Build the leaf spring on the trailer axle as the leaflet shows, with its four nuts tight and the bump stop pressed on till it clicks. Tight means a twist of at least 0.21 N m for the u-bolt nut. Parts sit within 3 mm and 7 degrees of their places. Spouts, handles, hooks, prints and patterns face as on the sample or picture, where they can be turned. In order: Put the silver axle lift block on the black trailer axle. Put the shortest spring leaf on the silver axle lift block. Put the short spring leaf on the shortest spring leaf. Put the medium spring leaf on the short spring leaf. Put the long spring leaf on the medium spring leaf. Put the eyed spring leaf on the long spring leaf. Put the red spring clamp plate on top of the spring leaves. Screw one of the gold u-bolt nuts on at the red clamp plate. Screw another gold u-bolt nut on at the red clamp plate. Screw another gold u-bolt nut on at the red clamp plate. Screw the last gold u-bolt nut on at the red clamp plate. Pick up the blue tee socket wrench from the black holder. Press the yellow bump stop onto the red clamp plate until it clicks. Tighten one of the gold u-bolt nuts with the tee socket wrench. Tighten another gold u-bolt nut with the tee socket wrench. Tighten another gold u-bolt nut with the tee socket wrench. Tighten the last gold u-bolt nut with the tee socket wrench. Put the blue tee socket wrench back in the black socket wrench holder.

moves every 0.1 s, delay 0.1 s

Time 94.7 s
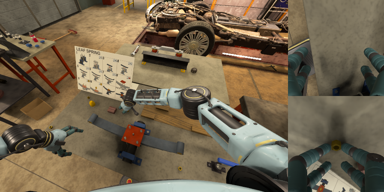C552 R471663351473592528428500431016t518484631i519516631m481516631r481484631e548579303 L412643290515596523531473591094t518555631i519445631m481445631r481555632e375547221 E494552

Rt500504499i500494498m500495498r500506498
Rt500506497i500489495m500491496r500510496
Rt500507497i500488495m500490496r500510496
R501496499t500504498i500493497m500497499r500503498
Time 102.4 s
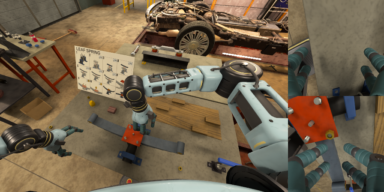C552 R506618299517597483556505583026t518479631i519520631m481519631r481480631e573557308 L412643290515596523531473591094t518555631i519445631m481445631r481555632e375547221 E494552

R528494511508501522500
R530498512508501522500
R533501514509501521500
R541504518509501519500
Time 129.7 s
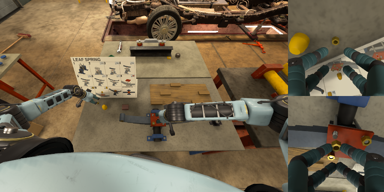C557 R530650308494596529402500481011t519487630i519514630m481506628r481494627e602568276 L409681357518594531414499552025t518521631i519479631m481480631r481521631e393585277 E512557

Ri502487495
Ri502487495
Ri502487495
Ri503487495
Ri503487495
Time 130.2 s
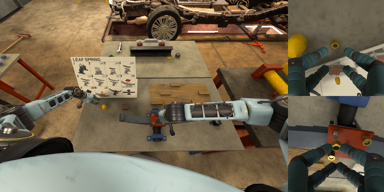C557 R530650308494596529402500481011t519487630i519514630m481506628r481494627e602568276 L408683357518593531413500550025t518521631i519479631m481480631r481521631e395586278 E512557

Ri503487495
R502499498i503487495 L503497499
R503499498i503487495
Ri503487495
Ri503487495
Ri503487495
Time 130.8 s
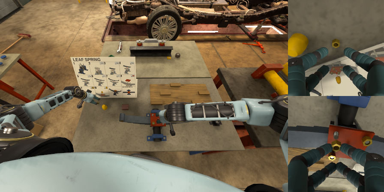C557 R530650308494596529402500481011t519487630i519514630m481506628r481494627e602568276 L409682357518593531413500550025t518521631i519479631m481480631r481521631e394586278 E512557

Ri503487495
Ri503487495
R501501497i503487495
R501502494500498500500i503487495
R501504492i503487495
R501505493i503487495
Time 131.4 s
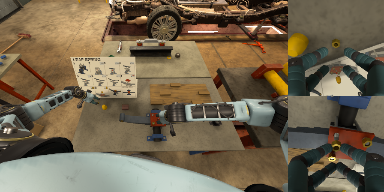C557 R530650307494596529402500480011t519487630i519514630m481506628r481494627e603568276 L409682357518593531413500550025t518521631i519479631m481480631r481521631e394586278 E512557

R501506496i503487495
R501506498i504487495
R501507499i504487495
R500507499i504487495
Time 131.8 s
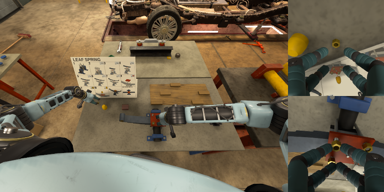C557 R530652306494596529402500480011t519487630i519514630m481506628r481494627e603570276 L409682358518593531413500550025t518521631i519479631m481480631r481521631e394586278 E512557

R501507499500508500500i504487495
R504504499501528500500t499508497i504487495e492511502
R506502498501549500500i504488495e486518503
R507501497501562500500i504488495e482523503
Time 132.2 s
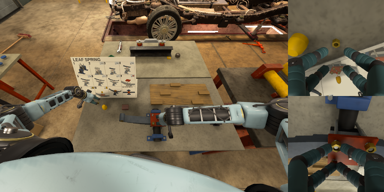C557 R531654306499596529400500497011t518487630i519514630m481506628r481494627e601572276 L409682358518593531413500550025t518521631i519479631m481480631r481521631e394586278 E512557

R508501496501567500500i504488495e480526501
R507501495501569500500i504488495e480526500
R507501493501569500500i504488495e480525498
R506501492501569500500i504488496e481524497
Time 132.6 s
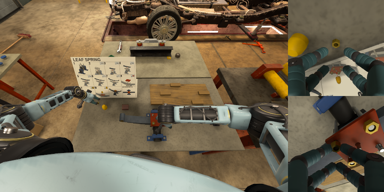C557 R534654305520596522426500567011t518487630i519514630m481506628r481494627e595579276 L409682358518593531413500550025t518521631i519479631m481480631r481521631e394586278 E512557

R504501491501569500500i504488496e483523495
R503501491500569500500i504488495e484523494
R501501491500569499500i504488495e486522492
R499501490500569499500i503488495e489520490
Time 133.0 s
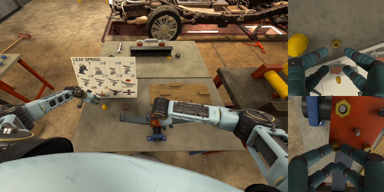C557 R535654302529596501496500600011t517487630i519514630m481506628r481494627e590587275 L409682358518593531413500550025t518521631i519479631m481480631r481521631e395586278 E512557

R498501491500569499500i503488495e492519488
R497501491500569500500i503488495e495518487
R497501493500561500500i503487495
R498501495500541499500t501507498i503487496
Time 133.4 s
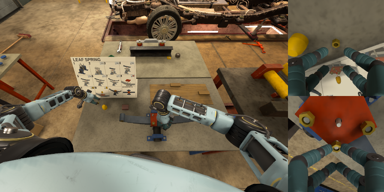C557 R534654299521596480568500573011t517487630i519514630m481506628r481494627e587594271 L409682358518593531413500550025t518521631i519479631m481480631r481521631e394586278 E512557

Ri503487496
Ri503487495
Ri503488495
Ri503487495
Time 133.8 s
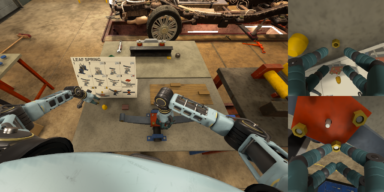C557 R533654299516595474585500553011t518487631i519514630m481506628r481494627e587596269 L409682357518593531413500550025t518521631i519479631m481480631r481521631e394586278 E512557

Ri503488495
Rt500508497i503488495 L502504501
Ri503488495 L504510503
Ri503488495 L505516505
Ri503487495 L505519505
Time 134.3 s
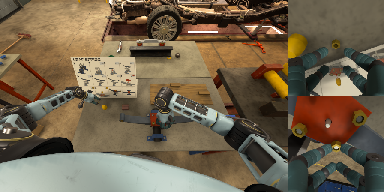C557 R533654299516595475585500553011t518487630i519514630m481506628r481494627e587596269 L409684358518593531413500550025t518521631i519479631m481480631r481521631e396587279 E512557

Ri503487495 L504516503
Ri503487495 L502511502
Ri503487495 L501506500
Ri503487495
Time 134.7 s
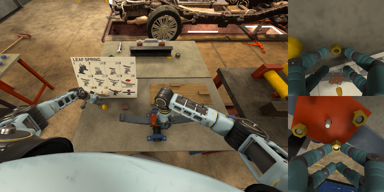C557 R533654299516595475585500553011t518487630i519514630m481506628r481494627e587596269 L410690360518593531413500550025t518521631i519479631m481480631r481521631e401592281 E512557

Ri503487495
Ri503487495
Ri503487495
Ri503487495
Rt500504498i502492497m500497499r500503499 Lt500496500i500505500m500505500r500495500
Rt500501500i500499500m500499500r500501500
R501500498t500498500i500502500m500502500r500498500 Lt500495500m500505500
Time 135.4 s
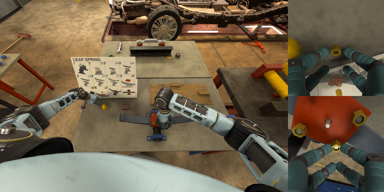C557 R533654299516595475585500553011t518487630i519514630m481506628r481494628e587596269 L410690360518593531413500550024t518520631i519480631m481480631r481520631e402592281 E512557

Rt500496500i500504500m500504500r500496500 Lt500495500i500505500m500505500r500495500
R501496498t500492500i500507500m500510501r500491501 Lt500496500i500504500m500504500r500495500
R502490498i500508500m500511502r500489502e505491506 Lt500498499i500505498m500505498r500495498
R505482498502498502500i500504500m500510502r500490502e514485506 Lt500495497i500509496m500509496r500492496
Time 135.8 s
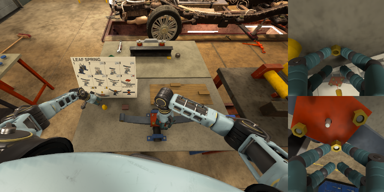C557 R533654298516595474585500553020t518482630i519518630m481511629r481490628e587596269 L410690360518593531413500550014t518515631i519485631m481486631r481514631e402592281 E512557

R512474498506496507500i500501501m500507502r500493502 Lt500493497i500513495m500511495r500490496
R519472497511495512500r500495501
R525476496514494515500m500503501r500497501 Lt500492498
R528482495515494516500 Lt500492497m500505498r500495498
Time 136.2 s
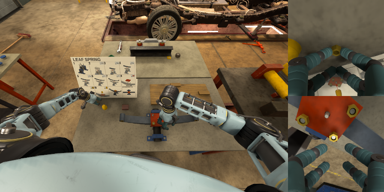C557 R536647298511598481583502556028t518478631i519522631m481521631r481480630e595591268 L410690360518593531413500550011t518514630i519487630m481494628r481507628e402592281 E512557

R528487495515494516500
R528490495515494515500 L500497499
R530492495516494515500 L500493499
R535493495516492513500 L502485499500500501500
